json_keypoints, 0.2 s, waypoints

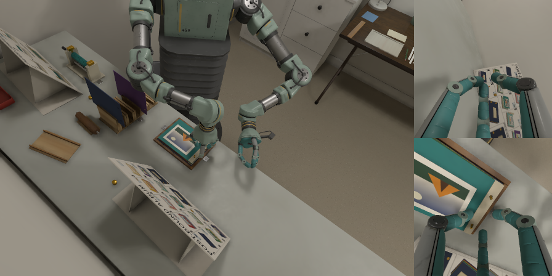R 553 34 63, 0 0 -100, 65 76 0, 40, tips 0 -28 147, 25 14 147, -25 14 146. L 651 213 111, 99 -8 -8, 9 13 99, 11, tips 0 25 146, 7 -3 146, -7 -3 146. Base. Camera 1113 -89 968, -55 13 -82, 5 99 12
{"right": {"points": [552.3, 34.6, 182.9, 533.3, 11.4, 62.8, 572.5, 57.4, 62.9], "thumb": [0.0, -28.2, 146.6], "index": [24.6, 13.7, 146.6], "middle": [-24.5, 14.0, 146.1]}, "left": {"points": [532.1, 222.3, 120.2, 652.8, 214.9, 126.1, 650.1, 211.0, 95.7], "thumb": [0.0, 25.0, 146.3], "index": [6.8, -2.9, 146.2], "middle": [-7.2, -3.1, 145.7]}, "base": [0.0, 0.0, 0.000]}

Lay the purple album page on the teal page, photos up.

{"right": {"points": [543.0, 19.0, 222.3, 527.1, -0.9, 101.2, 563.8, 47.0, 103.6], "thumb": [0.0, -28.2, 146.8], "index": [25.2, 14.3, 146.8], "middle": [-24.8, 14.0, 146.6]}, "left": {"points": [532.2, 222.1, 120.5, 652.7, 214.6, 125.2, 650.1, 211.0, 96.7], "thumb": [0.0, 24.5, 146.1], "index": [5.9, -2.9, 145.2], "middle": [-6.1, -3.0, 145.5]}}
